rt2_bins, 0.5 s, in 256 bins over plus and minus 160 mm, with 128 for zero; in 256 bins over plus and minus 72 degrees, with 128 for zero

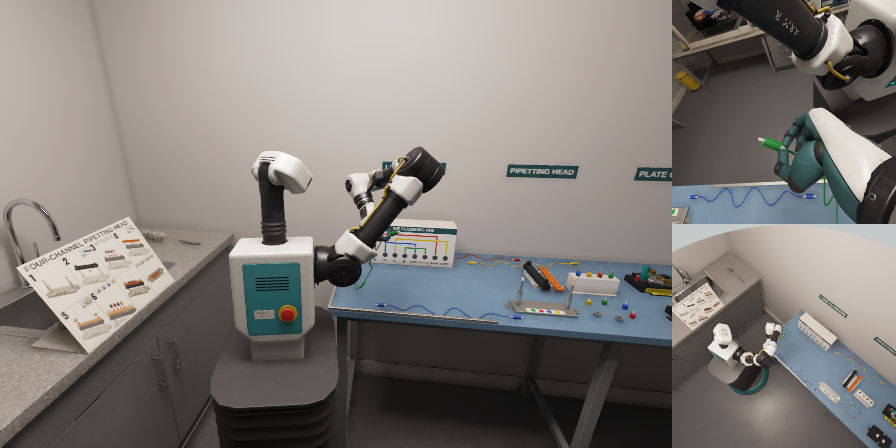R 193 -355 318, -18 -70 -69, -84 47 -26, 0, tips 18 36 106, 19 53 108, 7 45 63, -10 43 56, -22 42 51. Base. Camera -821 -113 746, 94 -6 -34, -6 -100 0

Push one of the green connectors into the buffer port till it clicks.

0 159 65 118 114 137 165 255 128 128 128 128 128 128 128 128 128 128 128 128 128 128 128 128 128 128
